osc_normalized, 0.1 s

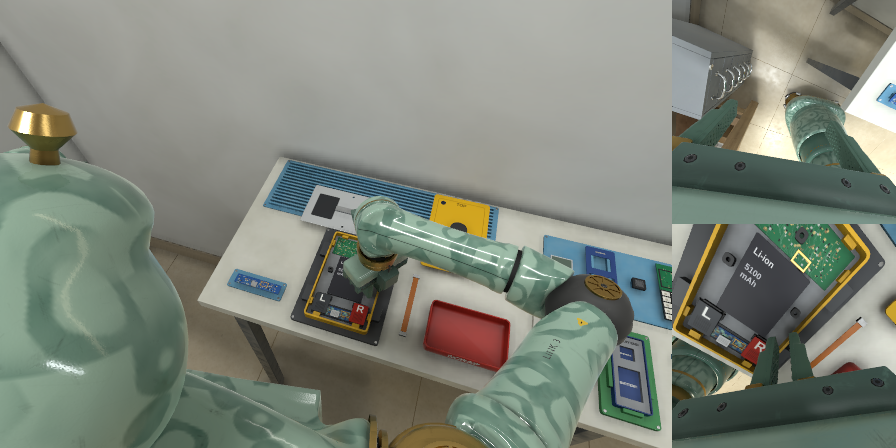R 420 -179 49, -1 -1 -100, 67 -75 0, 15. L 388 323 132, 0 0 -100, 0 -100 0, 110. Base. Camera 64 -167 751, 58 9 -81, 14 -99 -1

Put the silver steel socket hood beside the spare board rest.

[-0.074, 0.112, -0.006, 0.007, 0.005, 0.265, 0.74, 0.000, 0.000, 0.000, 0.000, 0.000, 0.000, -1.00, 0.000, 0.000, 0.000]
